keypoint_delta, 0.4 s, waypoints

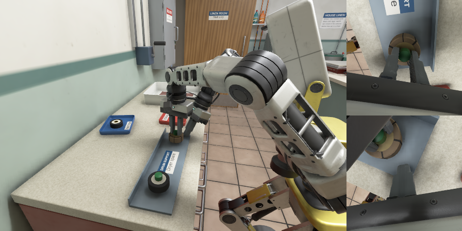R 55 366 604, -41 89 -17, -38 0 92, 0. L 11 330 563, 0 100 0, -84 0 54, 20. Base. Camera 389, 0 43 90, 100 0 0

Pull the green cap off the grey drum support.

R499506500502502500502502500 L501466499515499491482499512 B500500500
